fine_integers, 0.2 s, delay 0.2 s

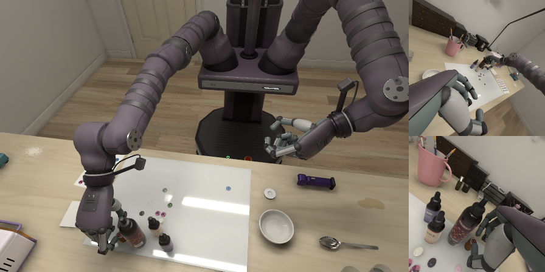R 892 -278 777, 11 8 -99, 99 6 11, 6, tips 16 26 121, 16 58 123, 7 35 80, -9 33 70, -22 32 62. L 629 59 917, -40 -83 -38, -91 32 27, 10, tips 15 -23 121, 16 -61 123, 7 -35 80, -9 -32 70, -22 -32 62. Camera 1041 -12 1338, -66 -15 -73, -18 98 -4
89231,-27824,77679,21243,22747,2052,564,1585,2591,12136,1629,5840,12274,677,3471,7980,-851,3251,7022,-2217,3164,6249,62861,5881,91714,12984,-15197,5385,1038,1537,-2274,12129,1579,-6127,12262,682,-3497,7954,-892,-3225,6993,-2232,-3175,6248

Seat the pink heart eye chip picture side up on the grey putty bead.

84645,-30694,82774,21290,24092,2665,531,1577,2572,12137,1626,5839,12265,672,3475,7996,-850,3232,6993,-2218,3163,6208,62864,5875,91712,12990,-15198,5377,1056,1564,-2233,12157,1576,-6167,12255,681,-3510,7937,-891,-3226,6962,-2230,-3175,6256
